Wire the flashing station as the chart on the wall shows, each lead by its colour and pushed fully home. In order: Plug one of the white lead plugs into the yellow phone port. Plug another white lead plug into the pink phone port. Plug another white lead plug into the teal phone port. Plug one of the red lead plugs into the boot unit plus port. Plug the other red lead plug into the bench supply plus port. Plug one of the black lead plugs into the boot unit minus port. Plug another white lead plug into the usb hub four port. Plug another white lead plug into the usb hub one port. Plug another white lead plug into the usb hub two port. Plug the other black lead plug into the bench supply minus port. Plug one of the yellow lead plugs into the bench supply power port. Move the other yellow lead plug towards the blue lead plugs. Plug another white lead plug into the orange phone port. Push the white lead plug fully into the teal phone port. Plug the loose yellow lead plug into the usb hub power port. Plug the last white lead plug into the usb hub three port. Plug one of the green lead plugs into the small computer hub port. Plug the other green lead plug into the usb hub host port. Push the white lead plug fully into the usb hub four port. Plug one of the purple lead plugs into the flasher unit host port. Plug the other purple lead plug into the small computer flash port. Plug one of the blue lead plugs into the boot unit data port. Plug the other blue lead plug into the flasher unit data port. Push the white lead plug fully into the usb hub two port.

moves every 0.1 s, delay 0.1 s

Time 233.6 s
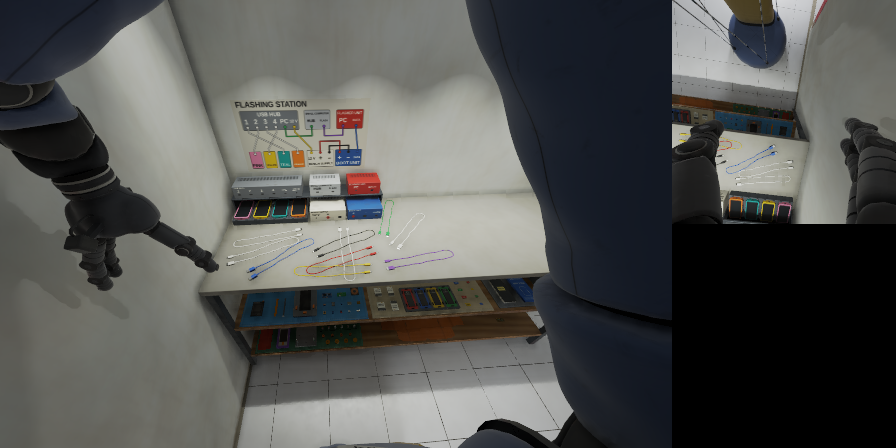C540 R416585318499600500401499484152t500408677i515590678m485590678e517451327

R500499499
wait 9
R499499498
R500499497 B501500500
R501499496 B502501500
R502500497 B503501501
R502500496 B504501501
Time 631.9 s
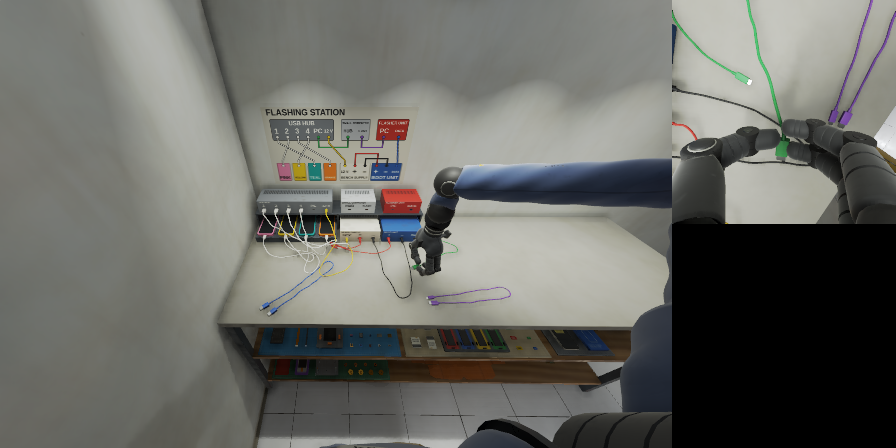C540 R578668386500600500525500403003t500484659i515506659m485514661e664546331

R466485500499529500500e482497520
R464486503499529501500e480493521
R463487505500529501500e475485523
R463486505500529501500e474483522
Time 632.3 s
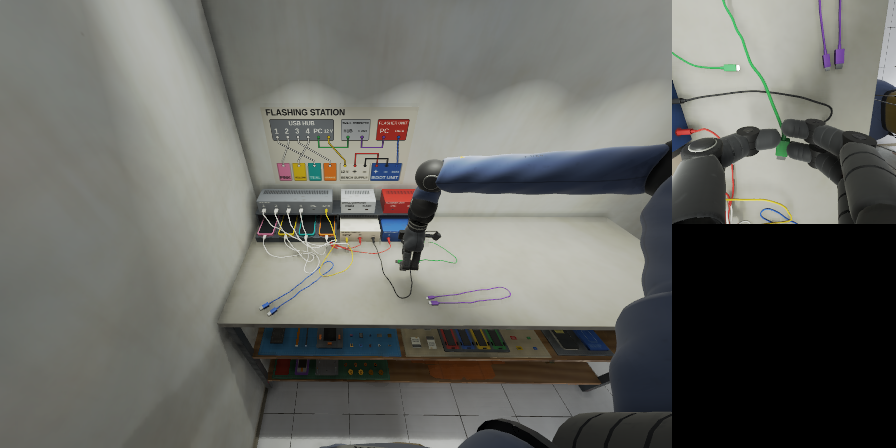C540 R564662387499600500481500402003t500484659i515506659m485514661e656544340

R463486505500528501500e474489521
R463486506500528500500e471484522
R464486507500529500500e471484521
R464487513500528501500e473492519
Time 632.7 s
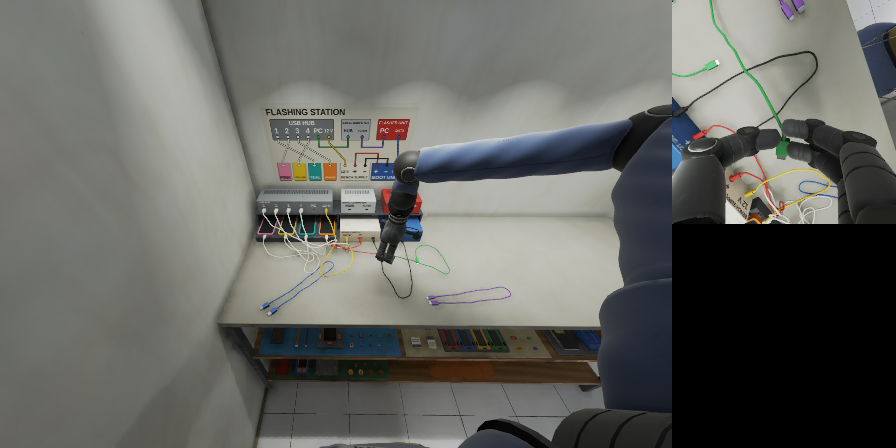C540 R547657390499600501441500419003t500485659i515506659m485514661e643535350

R465488519500527501500e472497519
R467489527500526501500e469500520
R468490534501525500500e465491520
R472492540501522500500e464484518
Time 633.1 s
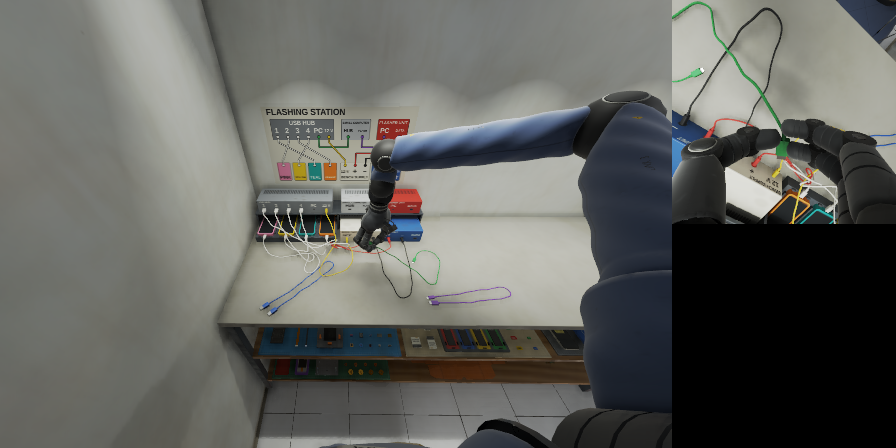C540 R533652400498600501413499450002t500485659i515506658m485514661e629532359

R475493545501519501500e464492517
R478495547501517501500t500505497i500499500m500492497e467501516
R480497548501516500500t500503498i500501501m500494498
R483500548501513500500
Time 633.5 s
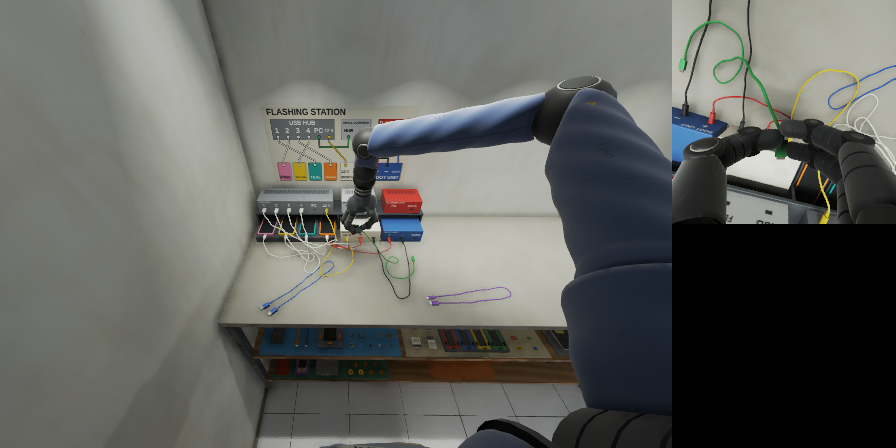C540 R522650421499600501403499477000t500486659i515504658m485513661e613527367

R486504546501509500500
R490506539502505500500
R494507530502502500500e477508509
R497505521
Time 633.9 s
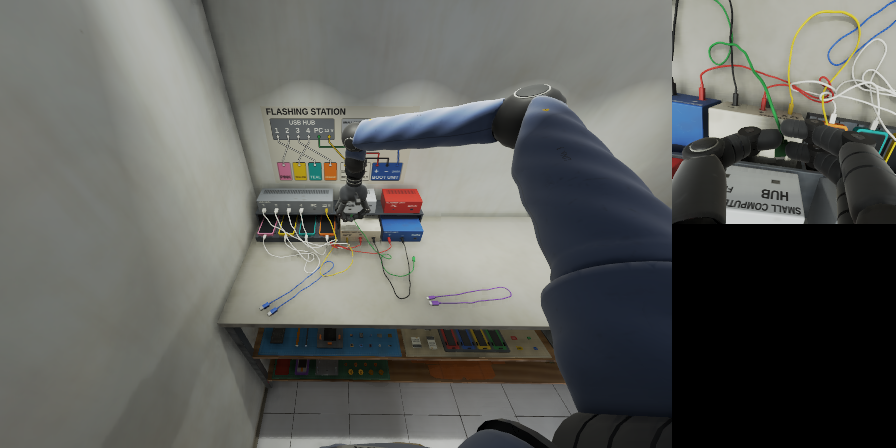C540 R517653439499600501401499490000t500486659i515505658m485513661e599531372

R498502514501500500500
R499501506
hold
hold
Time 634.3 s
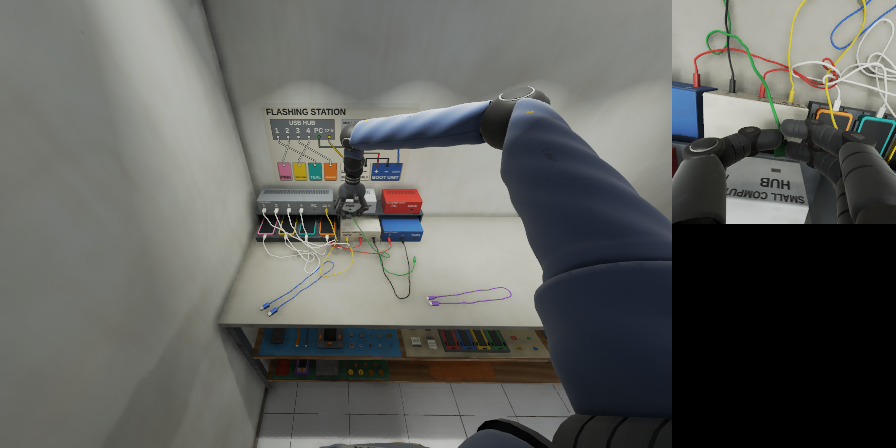C540 R516654445499600502401499490000t500486659i515505658m485513661e594533374

R500498498501500500500
hold
R499499499501501500500
R499499501502503503500
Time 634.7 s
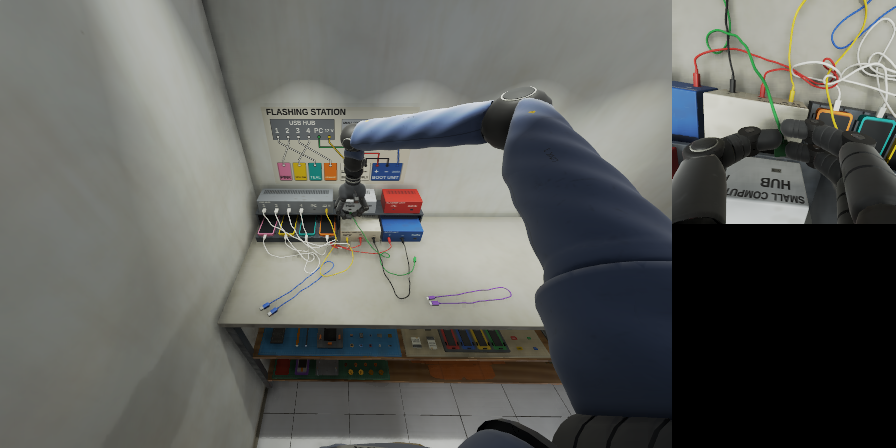C540 R516654445499600503400499490000t500486659i515505658m485513661e594533374

R500498503504506506500
R501497504506508507500
R499497504506507507500
R499499503503504504500
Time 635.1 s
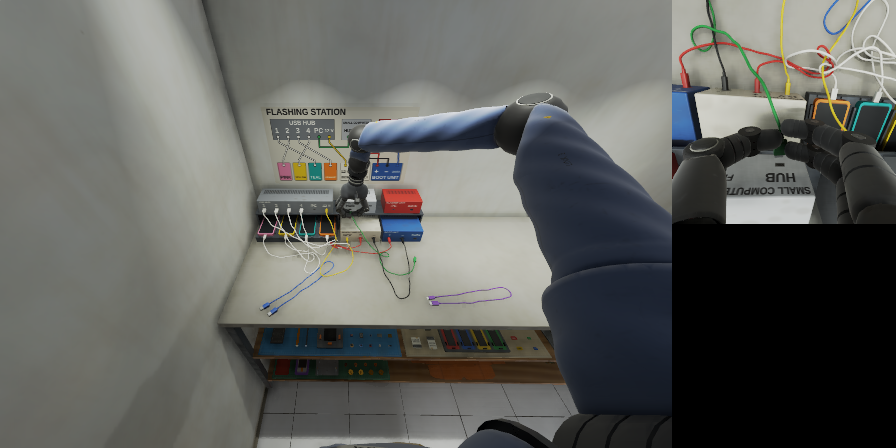C540 R516654447491599509400491499000t500486658i515506659m485512661e601535372

R499500504i500499500
R497501504
R498501503
hold
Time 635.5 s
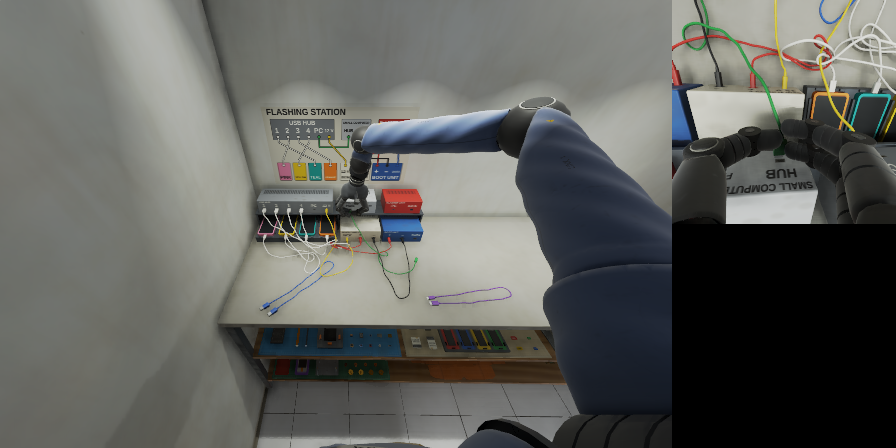C540 R516655449489599511401489501000t500486658i515506659m485512661e604537372

R500499499
hold
hold
hold
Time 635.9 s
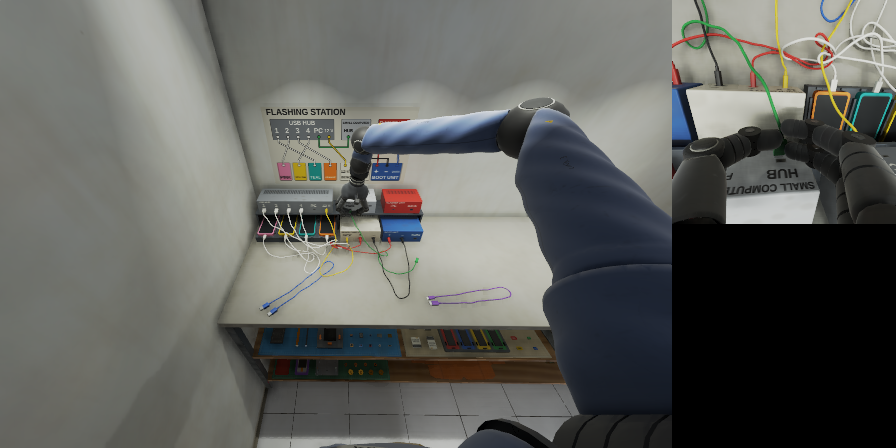C540 R516655450489599511401489501000t500486658i515506659m485512661e603537372

hold
hold
hold
hold
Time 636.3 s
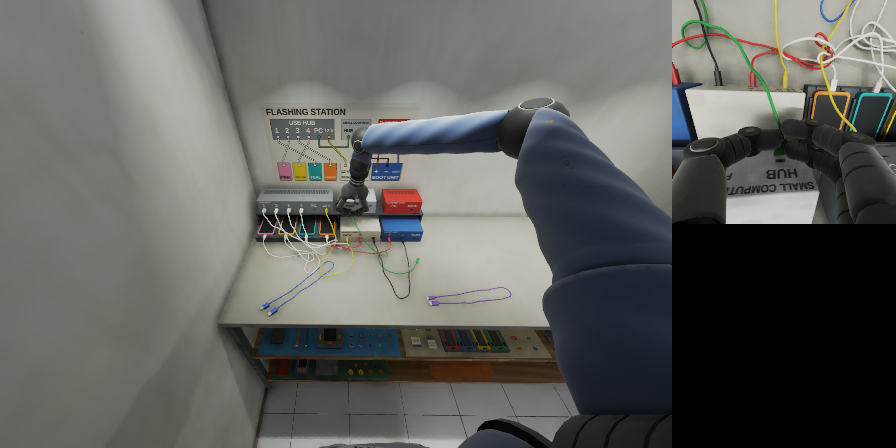C540 R516655450489599511401489501000t500486658i515506659m485512661e603537372

hold
hold
R499498497504499502500
R500499496508498504500
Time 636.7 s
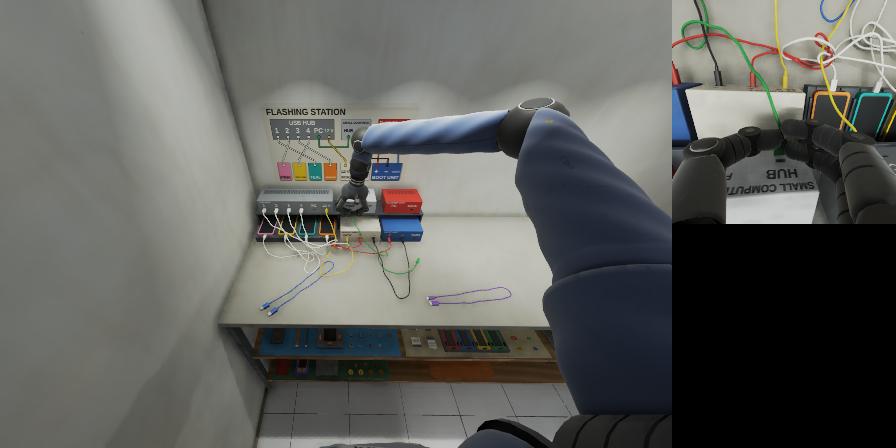C540 R516655450489599512401488501000t500486658i515506659m485512661e603537372

R502499495510498504500t500505497i500498499m500494497
R501499495511498504500
R499499495510497505500t500504498e523505490
R499499496508498504500t500505497i500498499m500493497e520506491
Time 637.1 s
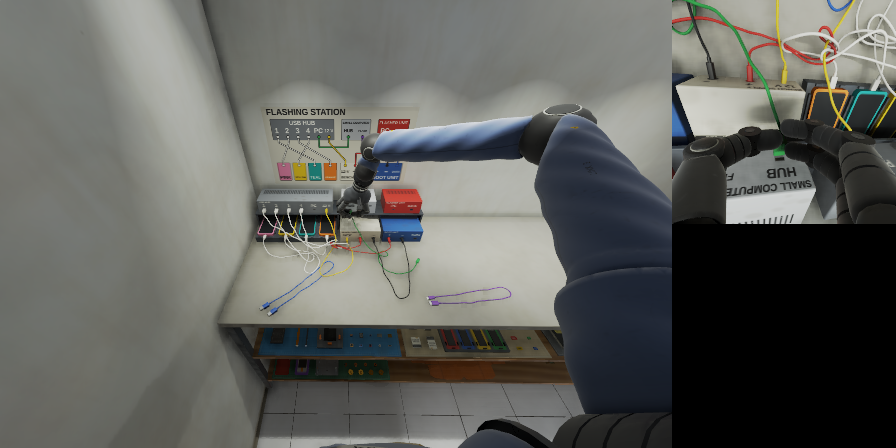C540 R516655448482595526402483495000t500487658i515505659m485512661e614539368

R500498498504499502500t500506497i500497499e512507495
Rt500504498i500499500m500494497
Rt500505498
hold
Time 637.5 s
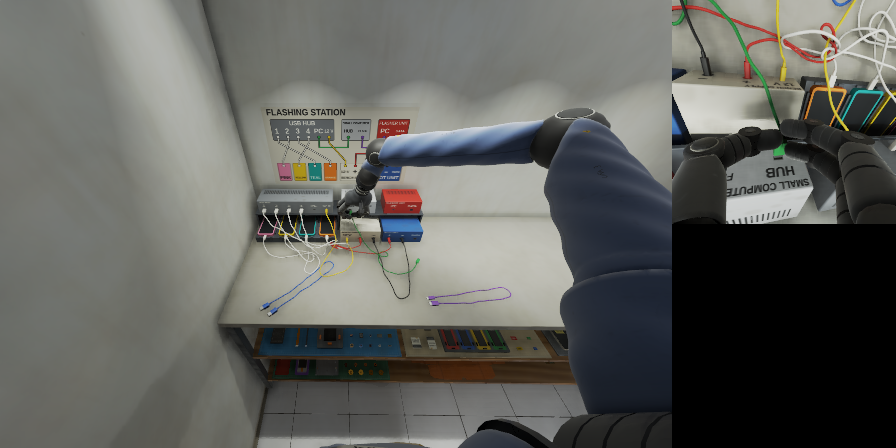C540 R516656448479593530402480493000t500487659i515505659m485512661e619540366

R499498498i500498499
hold
hold
R499498498
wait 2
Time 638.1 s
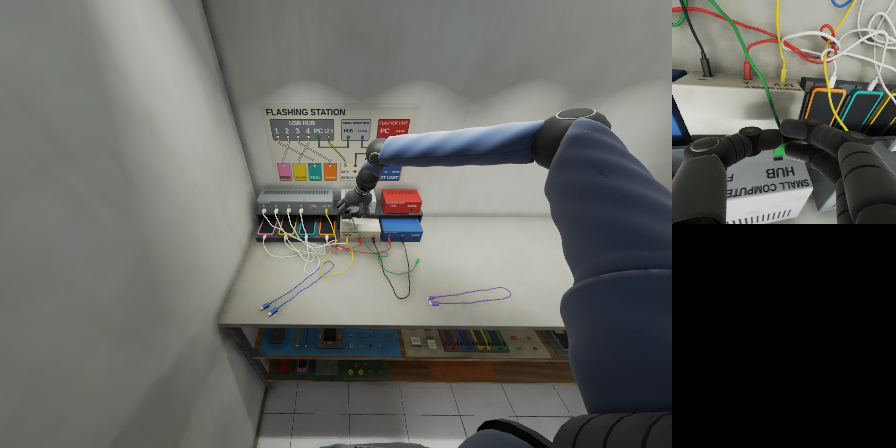C540 R516656448479593530402480493000t500487659i515505659m485512661e620540365

hold
R499498502
R499499505
R498500504
R498500503501500500500
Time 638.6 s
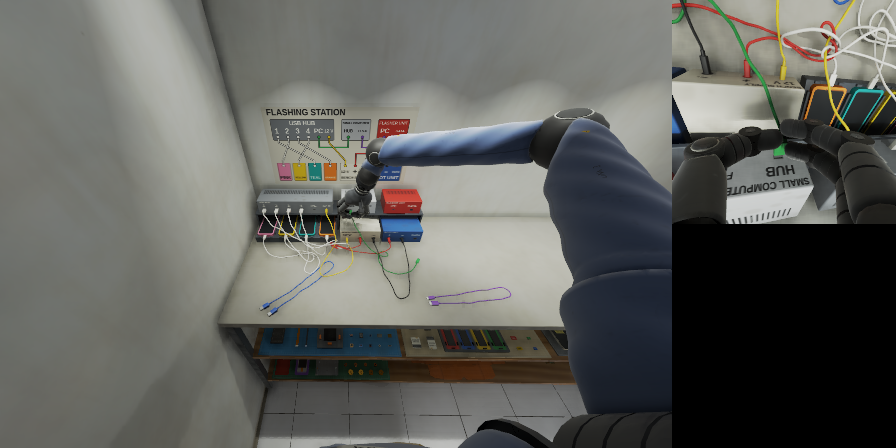C540 R516656449479593530402480493000t500487659i515505659m485512661e619540366

R499499502
R500498501
R500498501
hold
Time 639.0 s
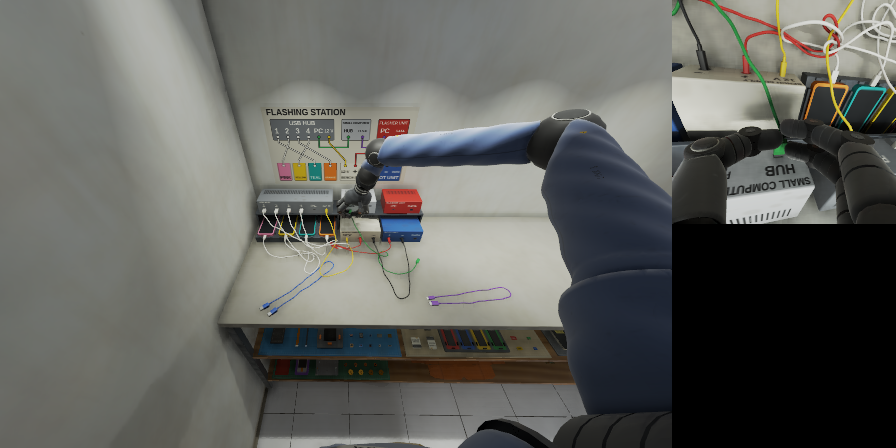C540 R516656450479593530402480493000t500487659i515505659m485512661e618541366

Rt500505497m500493496
R499498500t500506496i500497498m500492496
Rt500507496m500491496
Rt500508495i500496498m500491495
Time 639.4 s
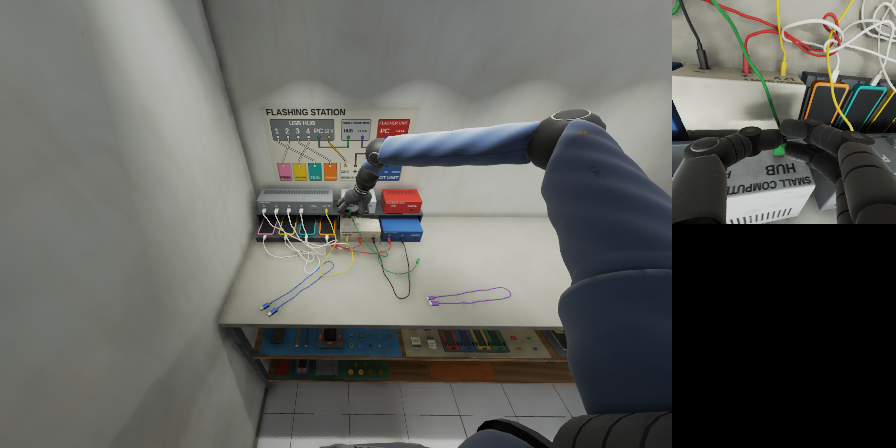C540 R516656451479593530402480493000t500487659i515505659m485512661e618541366

Rt500509495i500495498m500490495
Rt500510494i500495497m500489494
hold
Ri500495497
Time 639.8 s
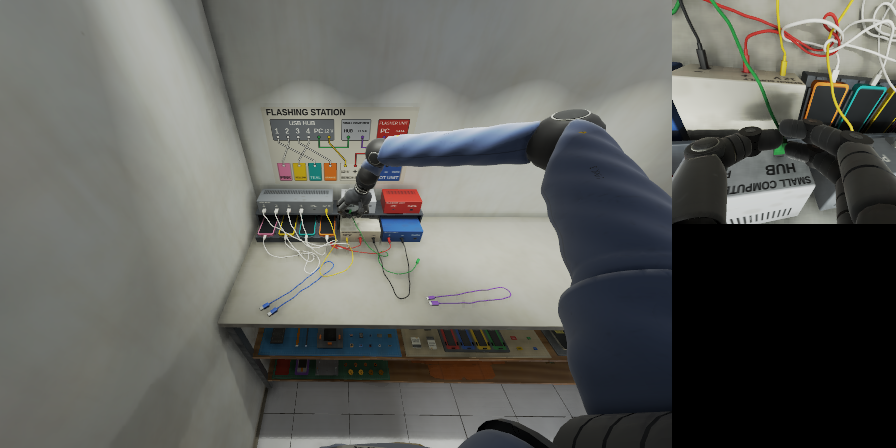C540 R516656451479593531402480493000t500487659i515504658m485512662e618541366

R499498501
R499498503
R499498504
R499498504
R499499505
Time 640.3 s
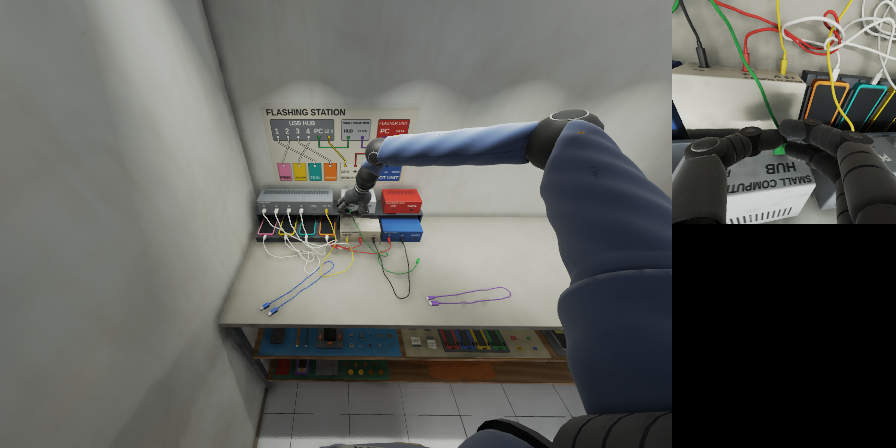C540 R516656452479593530402480493000t500487659i515504658m485512662e618541367

R499498506
R499498507
R499498506
hold
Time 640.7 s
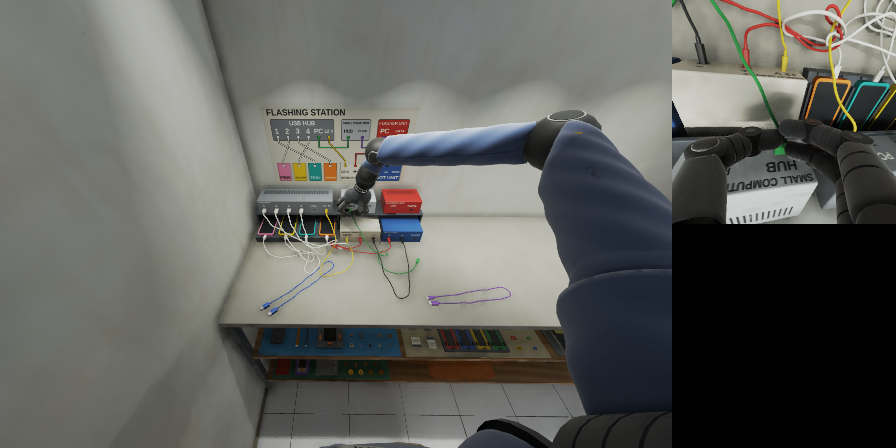C540 R516656453479593530402480493000t500487659i515504658m485512662e617542367

R499497504
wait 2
R499497501
R499497499e499497500
R499498498t500505496i500501499m500494495e499497500
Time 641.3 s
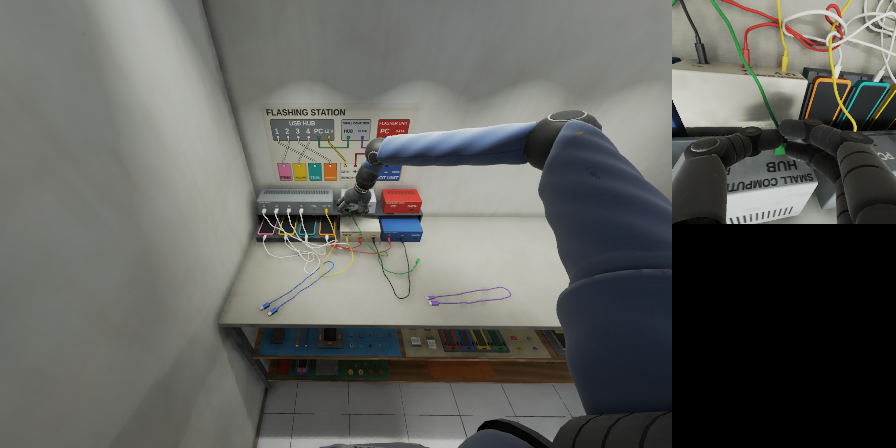C540 R516656453479593531402480493000t500487659i515504658m485512662e617542367

Rt500496499i500511501m500503498e500501500
Rt500490500i500517501m500509498
Rt500489502i500517502m500510499
Rt500491502i500510501
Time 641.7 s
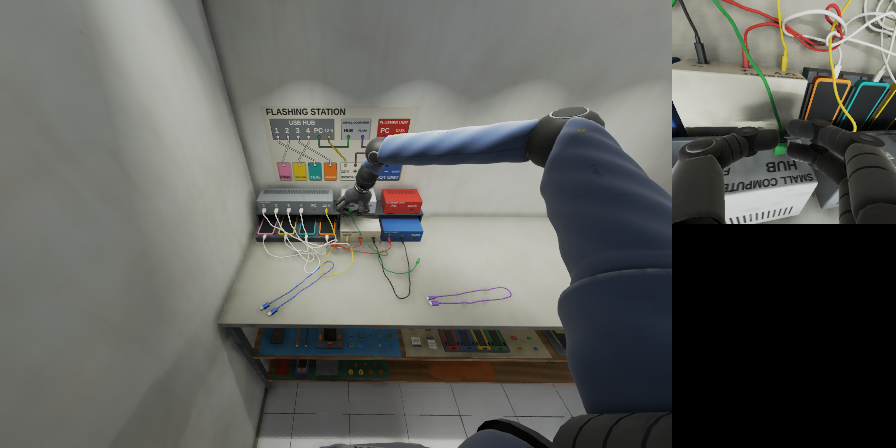C540 R516656453479593531402480493012t500481658i515516659m485517660e617540366

R499498499t500496500
Rt500500499
hold
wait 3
R499486494
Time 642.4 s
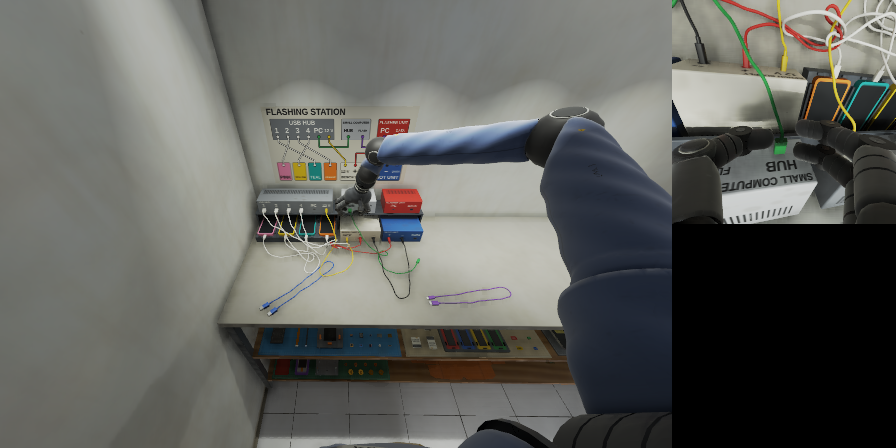C540 R516656453479593531402480493023t500476659i515522660m485522660e617540366

R499475487
R499477470
R501488453e521494488
R504496443499501500500e524496486
